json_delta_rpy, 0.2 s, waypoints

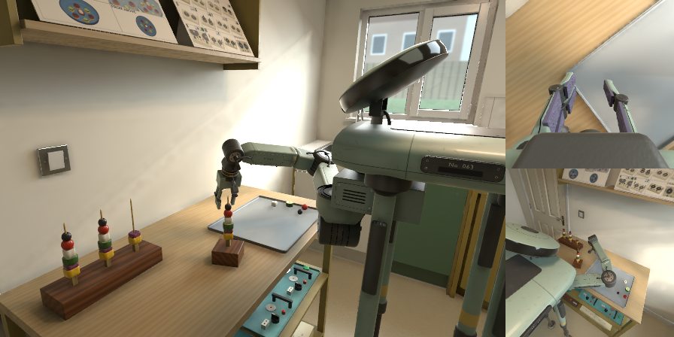R 702 -104 124, 32 -24 -92, -61 -80 0, 48. Base. Camera 32 809 574, 49 -83 -27, -86 -52 1

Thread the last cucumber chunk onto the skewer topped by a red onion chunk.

{"arm": {"position": {"x": -16.3, "y": -52.9, "z": -6.0}, "rotation": {"roll": 0.0, "pitch": 0.5, "yaw": -7.5}}, "base": {"forward": -0.1, "left": 0.2, "turn_left": 0.0}}
